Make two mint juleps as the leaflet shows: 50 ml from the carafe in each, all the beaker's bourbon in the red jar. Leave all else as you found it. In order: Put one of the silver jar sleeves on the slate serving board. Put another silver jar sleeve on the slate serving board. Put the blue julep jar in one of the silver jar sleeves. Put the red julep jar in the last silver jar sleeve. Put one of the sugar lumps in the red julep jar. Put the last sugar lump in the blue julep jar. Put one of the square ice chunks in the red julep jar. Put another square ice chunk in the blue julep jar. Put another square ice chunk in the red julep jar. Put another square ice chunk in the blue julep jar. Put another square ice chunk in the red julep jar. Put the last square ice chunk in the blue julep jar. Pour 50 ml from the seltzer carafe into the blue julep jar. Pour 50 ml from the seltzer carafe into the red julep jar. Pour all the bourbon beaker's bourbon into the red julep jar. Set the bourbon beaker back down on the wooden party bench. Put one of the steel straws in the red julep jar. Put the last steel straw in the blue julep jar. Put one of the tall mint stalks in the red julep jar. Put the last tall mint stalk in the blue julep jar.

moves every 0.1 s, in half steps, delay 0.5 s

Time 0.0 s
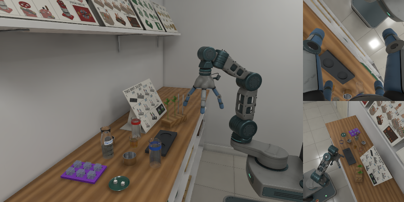C518 R566584490500600500473500404160t500407658i593500658m500593658r407500658e627555502

hold
R500496500
R500490500e500490500
R500480500e502476499
R500468500e503464501
R500458500e500458500
R500450500e496456499
R500444500e493456498
R500450500e497456499
R500454500e497456499
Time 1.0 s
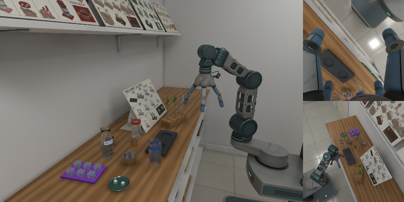C518 R566579490500600500473500404160t500407658i593500658m500593658r407500658e627551501

R500458500e500458500
R500458500e500458500
R500458500e500458500
R500458500e500458500
R500458500e500458500
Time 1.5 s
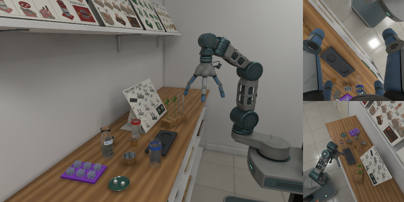C518 R566566490500600500473500404160t500407658i593500658m500593658r407500658e626539501

R500460500e502458499
R500458500e500458500
R500456500e500458500
R500456500e500458500
R500460500e502458499
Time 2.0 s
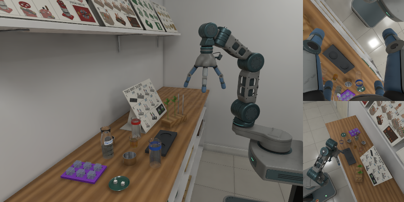C518 R566555490500600500473500404160t500407658i593500658m500593658r407500658e626528501

R500460500e500458500
R500458500e501458502
R500458500e501458502
R500460500e502458499
R500462500e503458501
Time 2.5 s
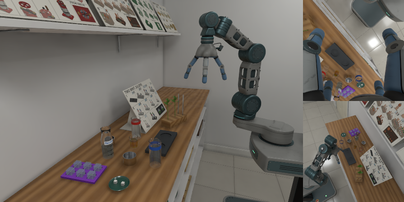C518 R566544490500600500473500404160t500407658i593500658m500593658r407500658e626517501

R500468500e508458504
R501480502e507468502
R500490500e504486501
hold
R500498500
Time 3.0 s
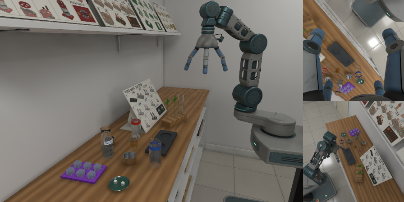C518 R566533490500600500473500404160t500407658i593500658m500593658r407500658e626506501

hold
hold
hold
B500500502
B498500509
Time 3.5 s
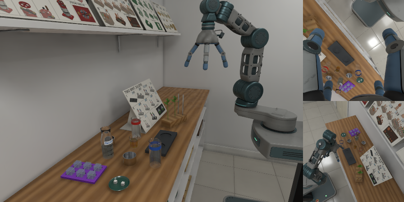C518 R566531490500600500473500404160t500407658i593500658m500593658r407500658e627502502

B496500519
B495500531
R501500497 B493500541
R499500498 B491500549
B489499557
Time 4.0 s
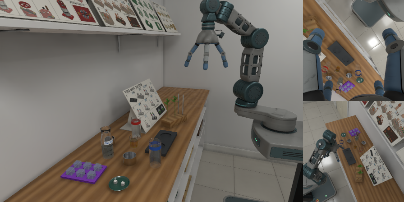C518 R566531490500600500474500403160t500407658i593500658m500593658r407500658e627502501

B488499564
R500500498 B487499569
B487499573
B486499577
B485499579
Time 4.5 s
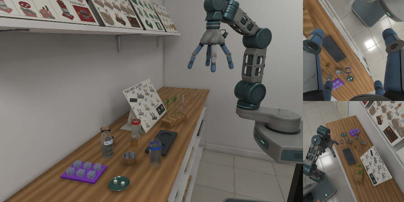C518 R569531471500600500490500400160t500407658i593500658m500593658r407500658e627502492

B485499579
B486499578
B487499574
B487499570
B488499564
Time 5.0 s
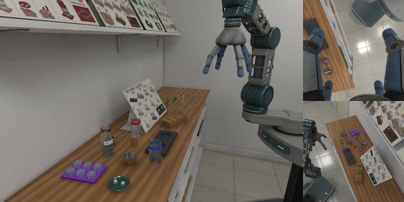C518 R580531440500600500519500402160t500407658i593500658m500593658r407500658e630502477

B489499558
B491499550
B492499541
R499500502 B494499531
B496500520
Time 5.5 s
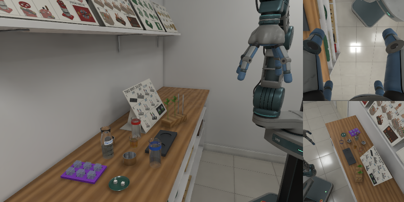C518 R600531415500600500545500411160t500407658i593500658m500593658r407500658e637502464

B498500510
R497500501 B503500504
B511500506
B522500511
B532500518
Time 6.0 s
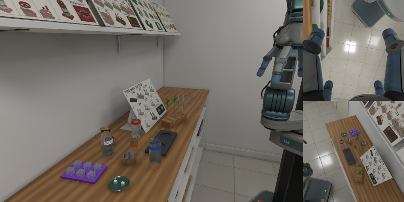C518 R612531404500600500557500418160t500407658i593500658m500593658r407500658e642502458

B542501524
B550501529
B556501531
B561502532
B565502535
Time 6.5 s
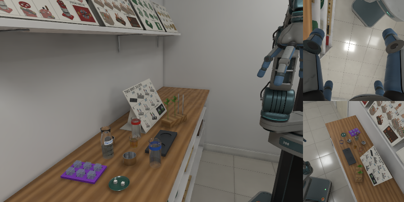C518 R607531397500600500560500420160t500407658i593500658m500593658r407500658e636502452

B566502534
B566502534
B563502533
B559502531
B553502527
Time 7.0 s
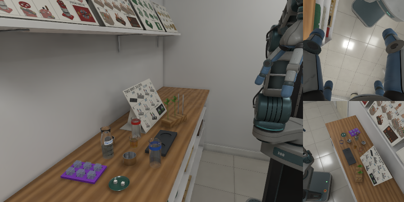C518 R592531367500600500569500428160t500407658i593500658m500593658r407500658e614502425

B545501523
B536501517
B526501513
B516500508
B506500500
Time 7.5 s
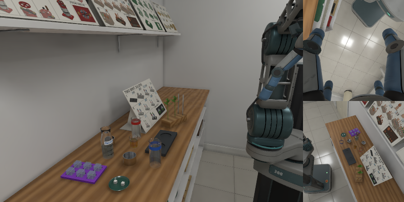C518 R580531334500600500577500437160t500407658i593500658m500593658r407500658e594502395

B502500494
B502500486
B505500478
R497500500 B507500470
B509500462
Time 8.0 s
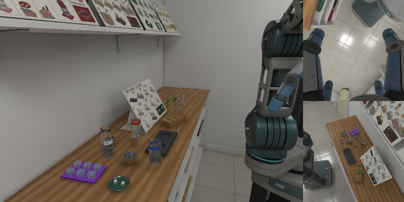C518 R576531322500600500580500440160t500407658i593500658m500593658r407500658e588502383

R499500501 B511500455
B513500449
B514499443
R499500502 B515499437
B517499433
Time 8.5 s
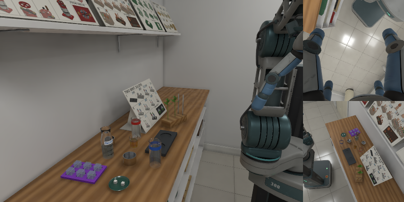C518 R566531325500600500574500433160t500407658i593500658m500593658r407500658e583502385

B519499429
B519499424
B520499421
B520499419
B521498417
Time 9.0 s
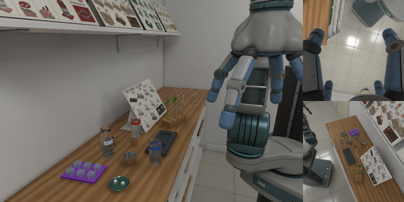C518 R542531337500600500557500418160t500407658i593500658m500593658r407500658e572502391

B521498416
B521498418
B520498420
B520498422
B519498425
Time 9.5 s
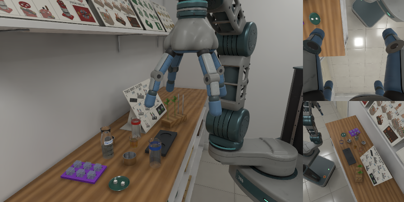C518 R513531363500600500527500404160t500407658i593500658m500593658r407500658e560502403

B518499429
B517499433
B516499438
B515499443
B513499449
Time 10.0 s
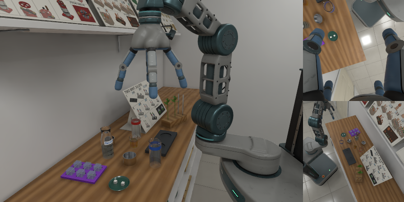C518 R496531391500600500500500400160t500407658i593500658m500593658r407500658e552502418

B511499456
B509499463
B507499471
R499500498 B506499478
B504499487
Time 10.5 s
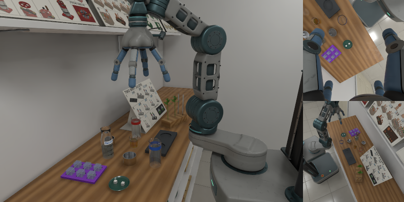C518 R489531417500600500477500403160t500407658i593500658m500593658r407500658e549502431

R499500498 B501499494
hold
hold
hold
R487524514500502500500t500504500i496500500m500496500r504500500 B500500500
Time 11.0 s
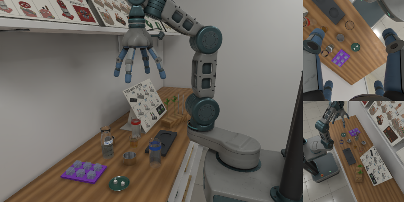C518 R487531430500600500467500406160t500407658i593500658m500593658r407500658e549502436

R475550528500504500500t500512500i488500500m500488500r512500500
R463570540500506500500
R457580547500508500500t500511500i489500500m500489500r511500500
R451584549501508502500t500511499i490500499m500490499r510500499
R450584552501508502500t500511500i489500500m500489500r511500500
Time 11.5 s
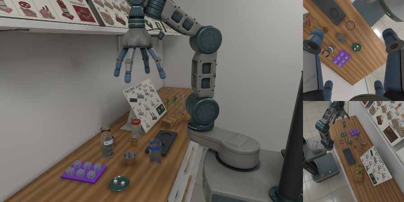C518 R487532430500600500467500406160t500407658i593500658m500593658r407500658e549502437

R446580553501508502500t500511500i489500500m500489500r511500500
R445578556501508502500t500512500i488500500m500489500r511500500
R442574557501506502500t500512500i489500500m500489500r511500500
R439570561501508502500t500512500i489500500m500489500r511500500
R435566562501508502500t500512500i489500500m500489500r511500500
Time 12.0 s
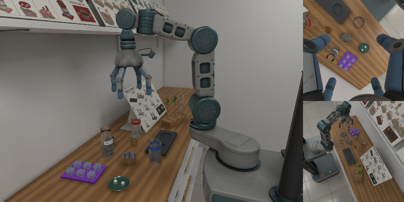C518 R475553442501600500461500408129t500427657i575500658m500575658r425500658e545502440

R434564565501508502500t500505500i489500500m500489500r511500500
R434562565501506502500t500505500i495500500m500495500r505500500
R435560567502506504500t500502500i495500500m500495500r505500500
R435560567502506504500t500504499i495500499m500496499r504500499
R437562568501508502500t500510498i486500497m500486497r514500497
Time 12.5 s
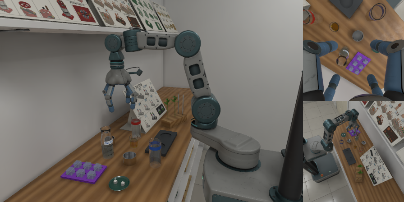C518 R460572457501600500455500411096t500444658i559500658m500560658r440500658e530506445

R445568569501508502500t500499500i499500500m500498500r502500500
R453574568501506502500t500497501
R471580564502506504500t500495501
R483584557503506503500
R493572544503506501500
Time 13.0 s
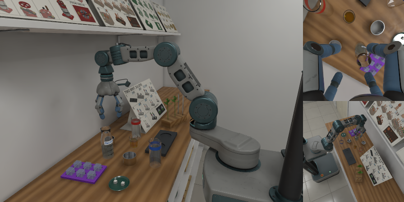C518 R444588475501600499449500414079t500452657i549500657m500550657r450500657e512518453

R497554529501504502500m500501500r499500500
R498530516
hold
hold
hold
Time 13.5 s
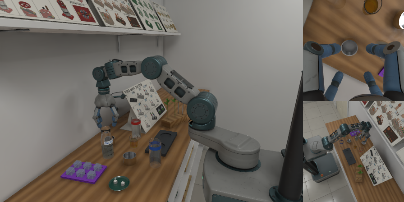C518 R438608491501600500445500417082t500449657i551500658m500550658r450500658e501531461

hold
R499528498
R497558499
R497576499
R499578498e489532509
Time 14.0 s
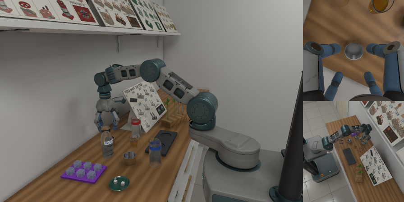C518 R437612493500600500444500417082t500449657i551500658m500551658r449500658e501533462

R499566498e493532509
R500550500
R500528500
hold
R500500500
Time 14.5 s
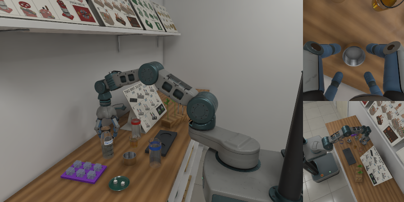C518 R437626492500600500444500417082t500449657i551500658m500551658r449500658e499538464

hold
hold
Rt500512500i488500500m500488500r512500500
hold
Rt500512500i488500500m500488500r512500500
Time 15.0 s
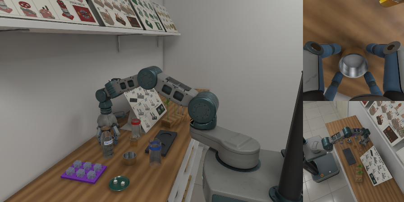C518 R437633492500600500444500417082t500449657i551500658m500551658r449500658e498541465

Rt500502499i497500499m500497499r503500499
Rt500505499i492500498m500492498r508500498
Rt500510497i485500495m500485495r515500495
Rt500513496i481500494m500481494r519500494
hold
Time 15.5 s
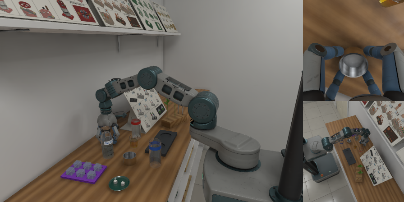C518 R437633492500600500444500417061t500460658i540500658m500540658r460500658e498541465

Rr517500494
hold
hold
R500472500
R503442501
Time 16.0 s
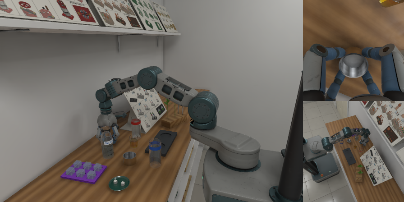C518 R437633492500600500444500417057t500462657i538500657m500539657r462500657e498541465

R515416500
R532406499
R552406500
R567414500
R580424499
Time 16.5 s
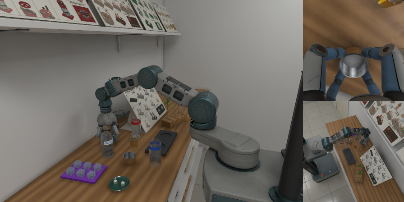C518 R437627492500600500444500417057t500462657i538500657m500539657r462500657e499538464

R589432499
R598444500
R602454500
R606472503
R608492509
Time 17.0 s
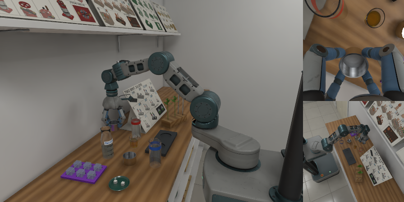C518 R453603492499600500444500417057t500462657i538500657m500539657r462500657e514521462

R606516518
R602534524
R596546531
R593550534
R590552538
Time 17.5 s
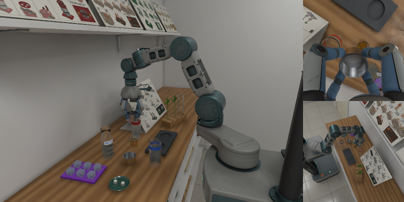C518 R477595492499600500444500417057t500462657i538500657m500539657r462500657e538508459

R587554537
R580556535
R571556533e524510531
R550550525
R530540514
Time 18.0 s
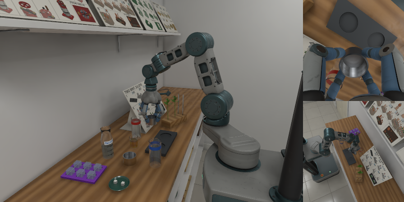C518 R502607500499600500444499417057t500462657i538500657m500539657r462500657e552506462

R510522504
hold
hold
hold
hold
